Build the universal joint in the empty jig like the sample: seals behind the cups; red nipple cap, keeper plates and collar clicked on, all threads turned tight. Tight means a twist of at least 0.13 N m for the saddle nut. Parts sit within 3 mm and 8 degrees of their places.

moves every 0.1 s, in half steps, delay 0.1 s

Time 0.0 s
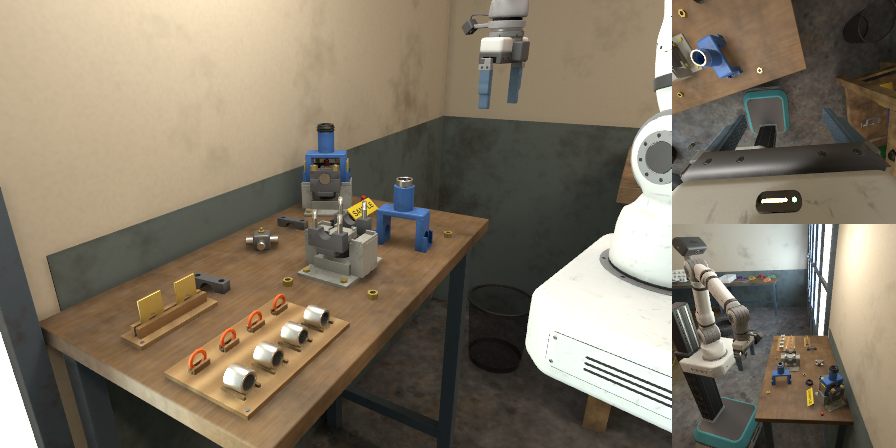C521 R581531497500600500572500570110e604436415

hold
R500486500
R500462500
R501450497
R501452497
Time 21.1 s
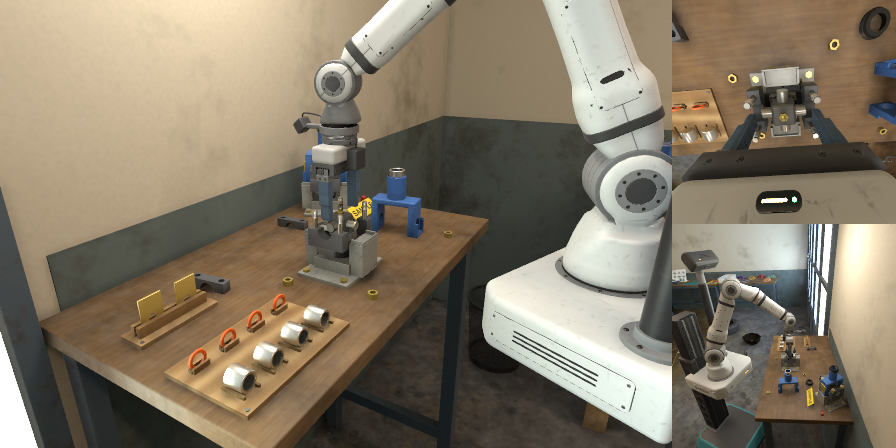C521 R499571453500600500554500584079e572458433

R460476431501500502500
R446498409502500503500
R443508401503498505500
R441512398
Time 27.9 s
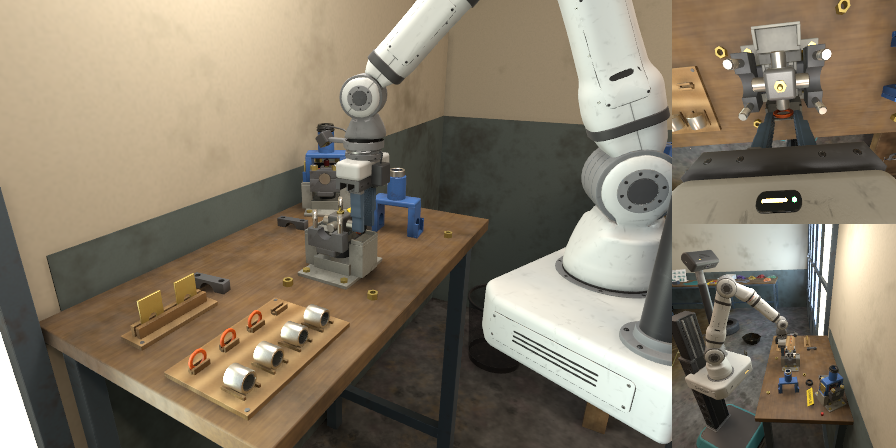C521 R508579447500600499554500584027e575457431

R485500511
R481500511
R477502513
R477504516
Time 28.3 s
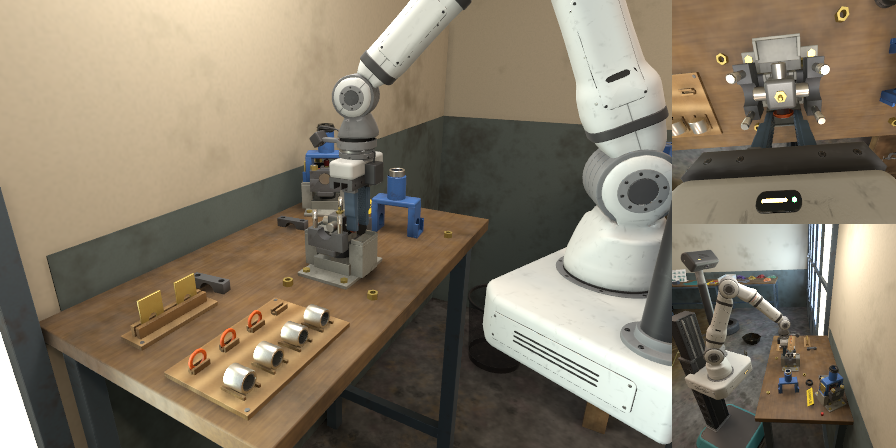C521 R506579448501600499554500584027e573458432

R478504515
hold
hold
hold
R493502504
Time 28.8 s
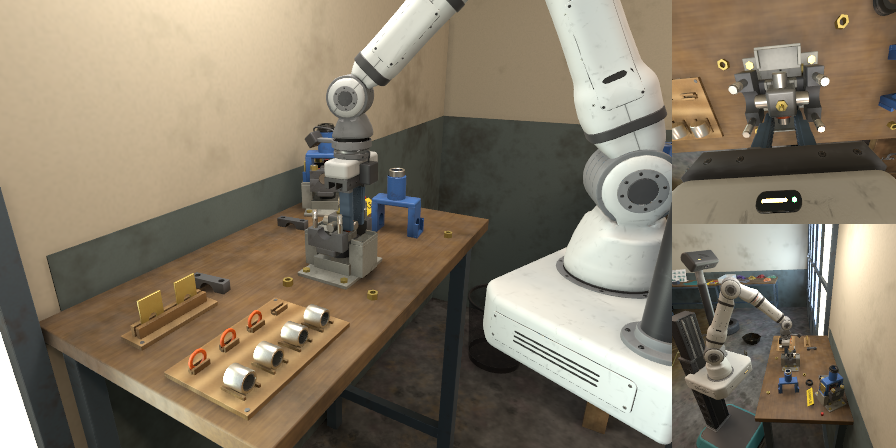C521 R505579449501600499554500584027e571459433

R498500501
hold
R498500501501500502512
hold
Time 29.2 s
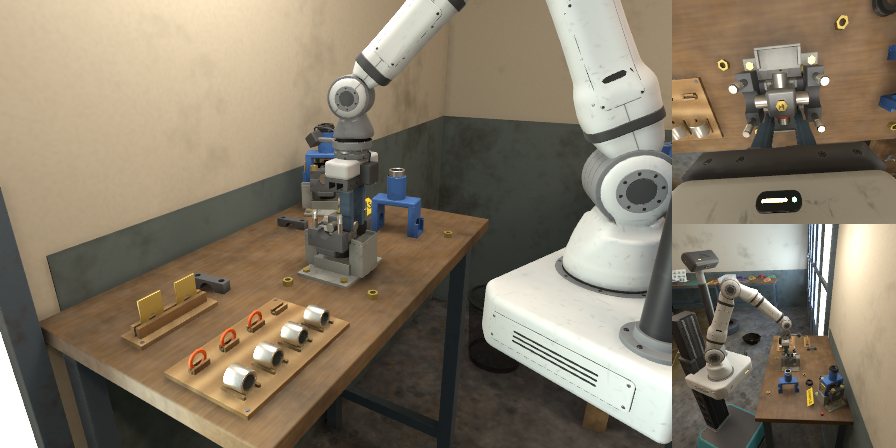C521 R505579449500600499554500584027e572458433

hold
hold
hold
hold
R503476498
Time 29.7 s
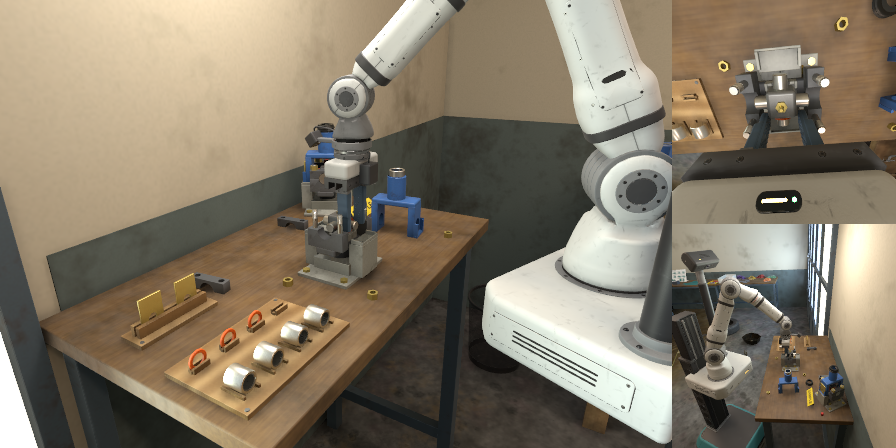C521 R504579450500600500554500584039e572458433

R504452495
R492436482500500500503
R474438467
R448462442499500498500
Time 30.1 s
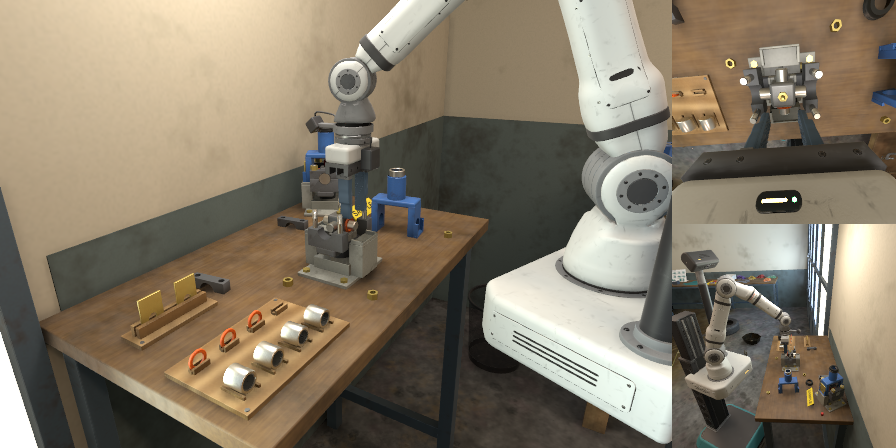C521 R504570448500600500554500584039e577456431

R433488423498500497500
R425500414498498497500
R424500412496498498500
R425500414496500498500
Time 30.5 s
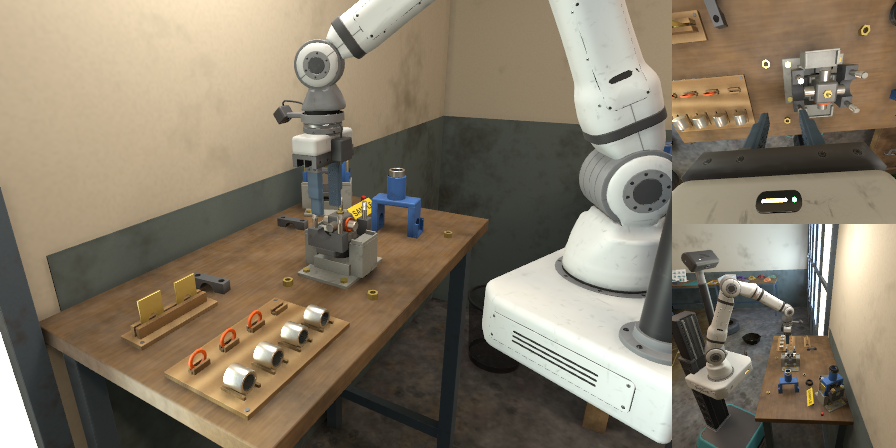C521 R491566433502600499554500584042e569459426

R423502415
R422502413498500497500
R428506415498498497500
R438526427
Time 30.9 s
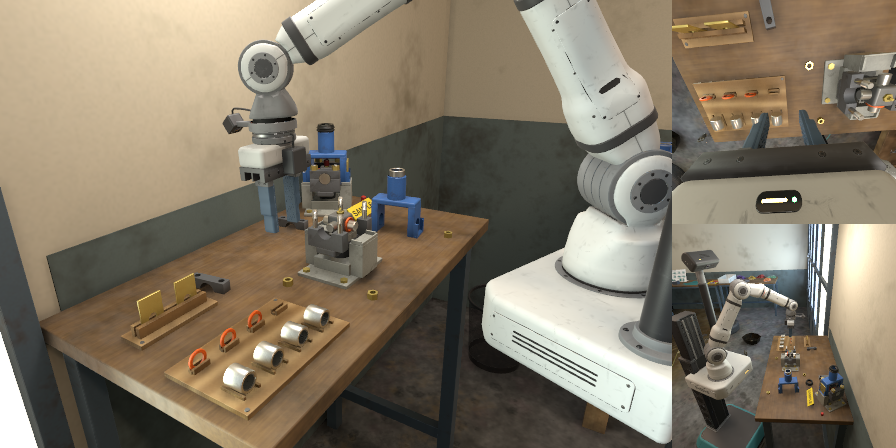C521 R474566414505600497554500584042e555466420

R451546443497500499500
R468564465
R484572484
R495564496
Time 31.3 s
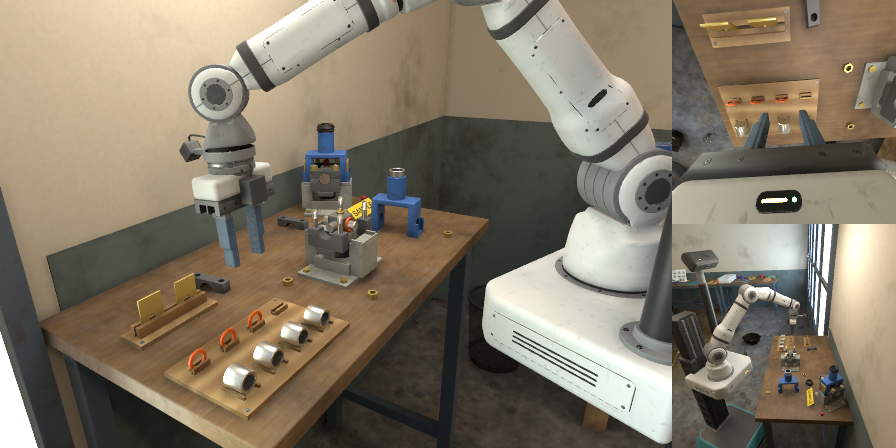C521 R463575401506600496553500585042e543476414

R499548498
R500526500
hold
R501500502
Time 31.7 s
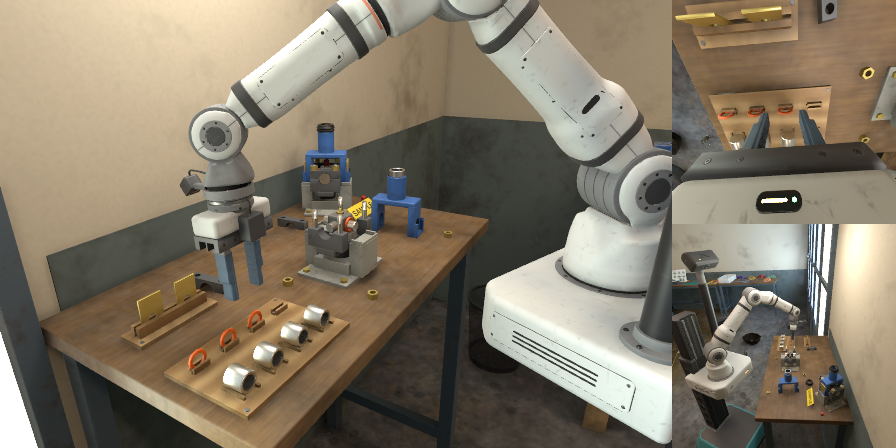C521 R462586401506600496553500585042e539480414

hold
hold
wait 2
R503518498
R507538496500502500500
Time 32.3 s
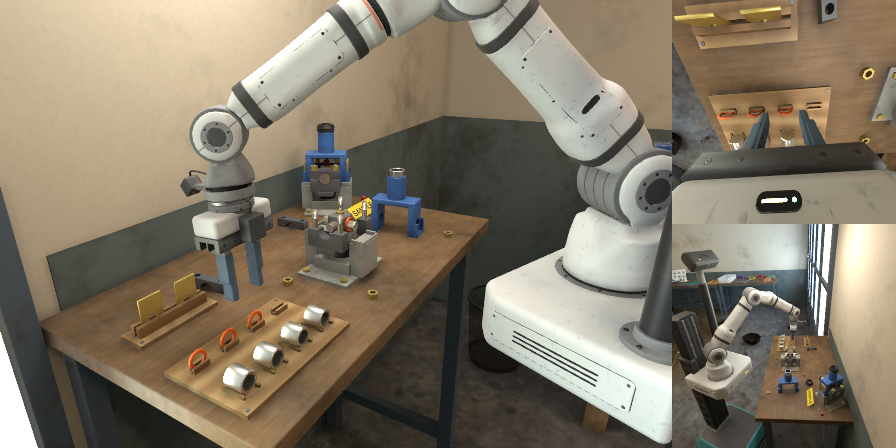C521 R463586401506600496553500585042e539480414

R505546497
R503542498
R502534499
R502524499
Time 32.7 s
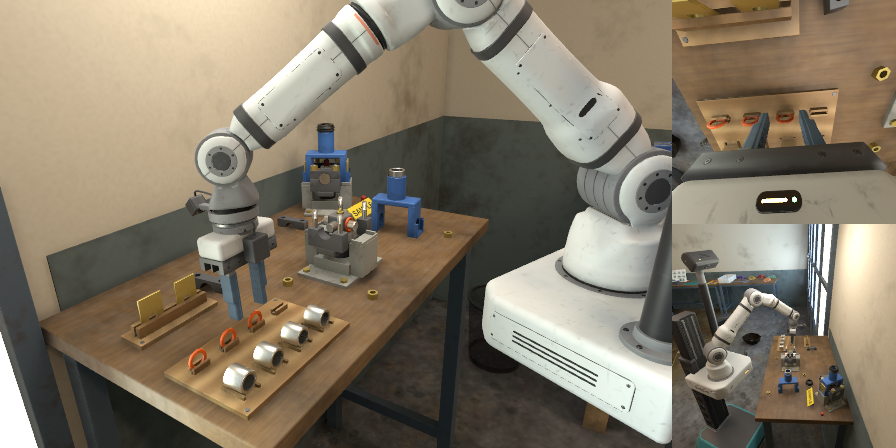C521 R464594400506600496554500584042e536483413

R500512500
hold
hold
R500498500500500500460
R500498500500500500460
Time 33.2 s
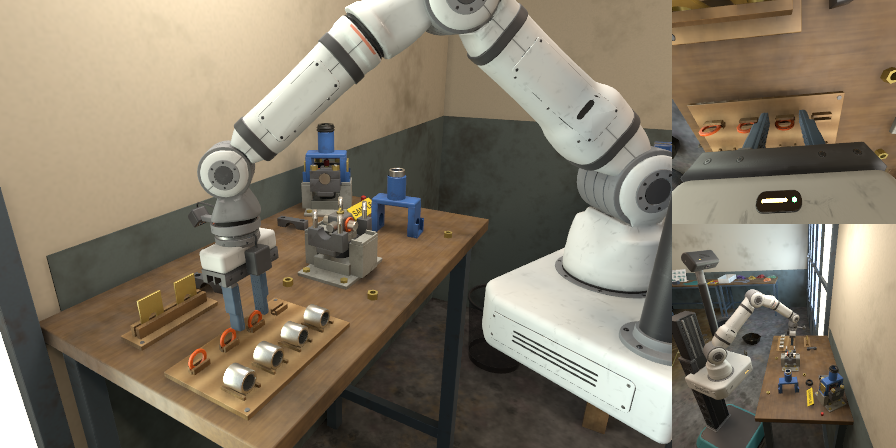C521 R464598400506600496554500584042e535484413

R500498500500500500460
hold
R500500500
hold
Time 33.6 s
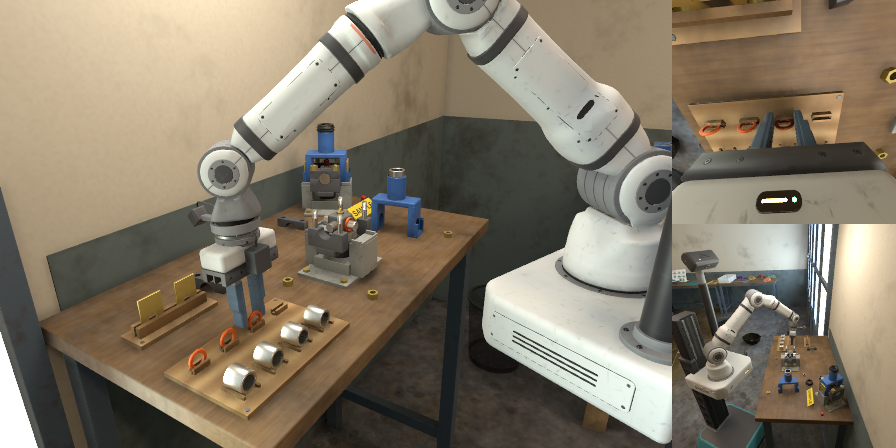C521 R464598400506600496554500584027e535484413

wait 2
R500476500
R500448500
R500416500
R501398502
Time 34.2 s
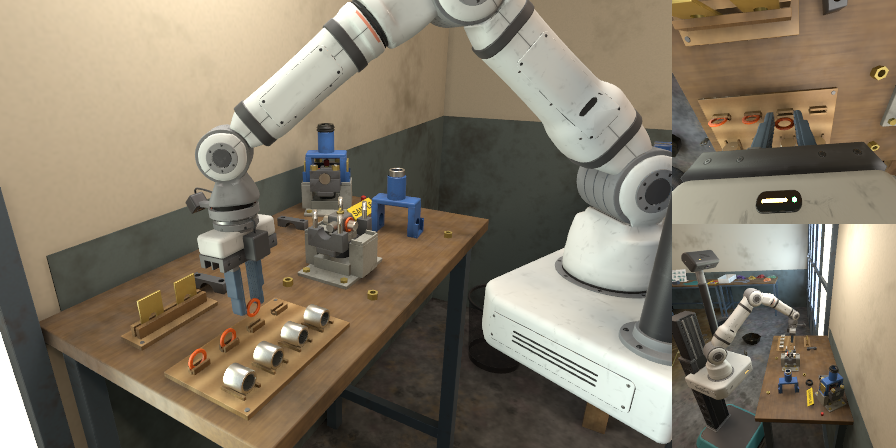C521 R464590400506600496554500584027e537482413

R505388509
R509388520
R520410551500500500500
R531440582501500502500
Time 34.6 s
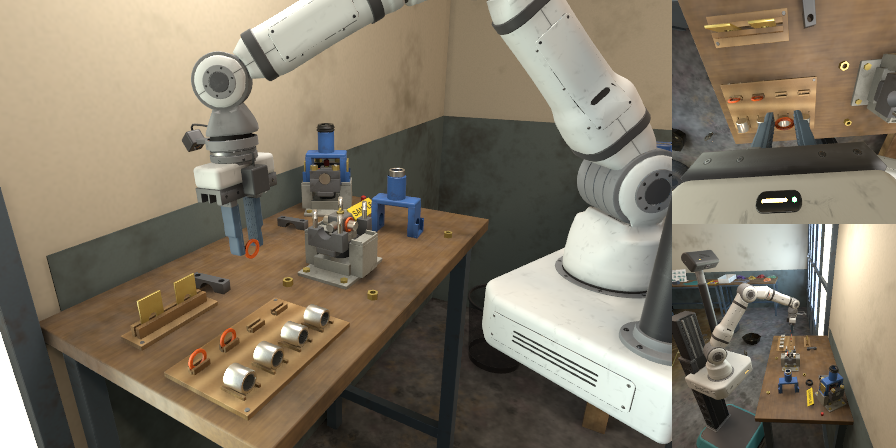C521 R465567403505600496554500584027e546473415

R540470602502500503500
R543490607
R544500609504500502500
R543502611
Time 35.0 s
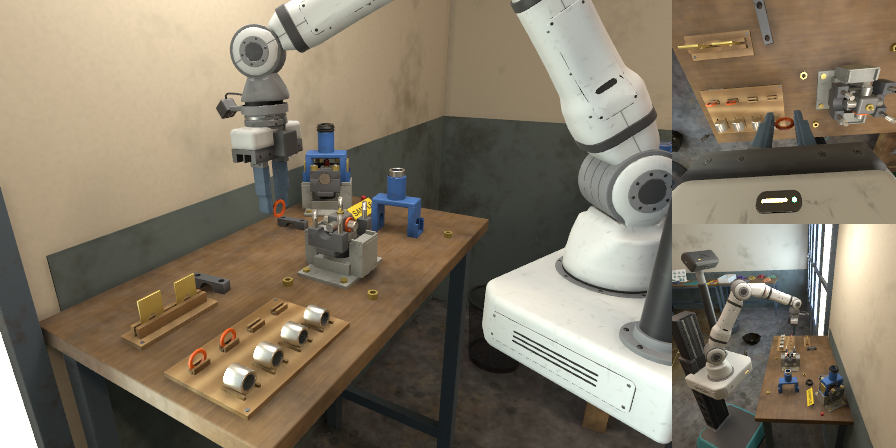C521 R474561425503600497554501584027e556466423

R545500610504500502500
R544502609
R540514602502500503500
R535532589
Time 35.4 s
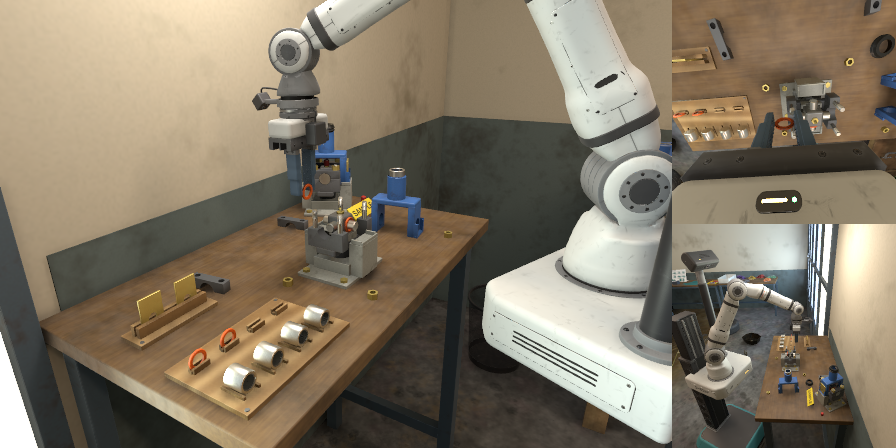C521 R483562449501600498554501584027e564462432

R523554560
R511568531
R504566511
R501552502
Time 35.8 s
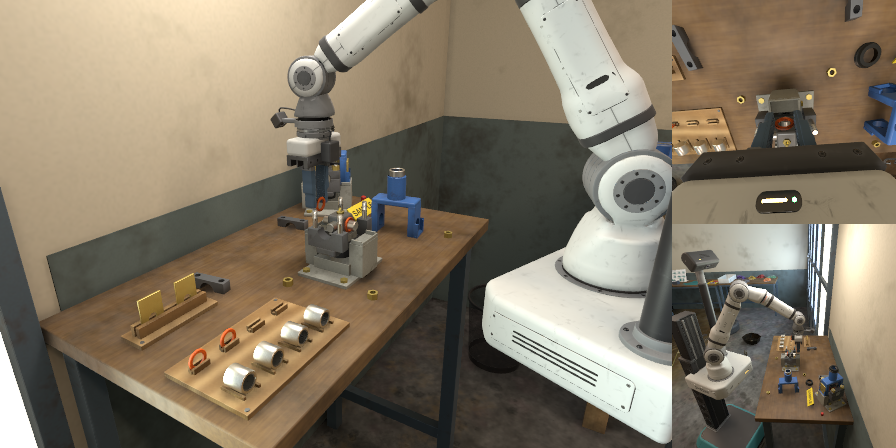C521 R487574460500600499554501584027e563463438

R500526500
hold
R502500499
hold
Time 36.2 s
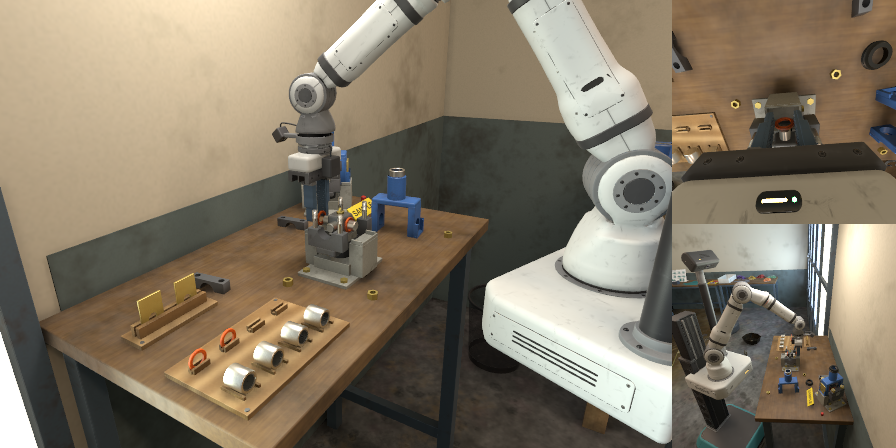C521 R488579460500600499554501584027e559465439

hold
hold
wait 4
R506500494501500502500
R512500489
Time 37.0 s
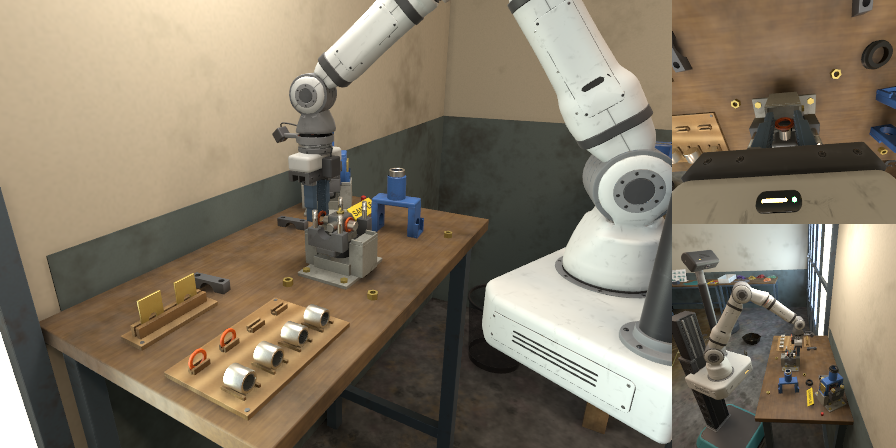C521 R488579460500600499554501584027e560465439

R516498488
R517500490
R519502489
R524502486
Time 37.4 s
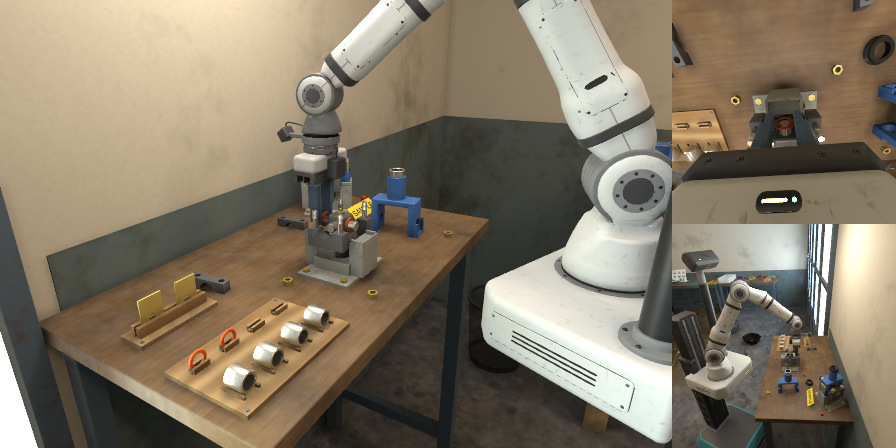C521 R490579458498600500554501584027e562463437

R526504485
R524508486
R521508488
hold
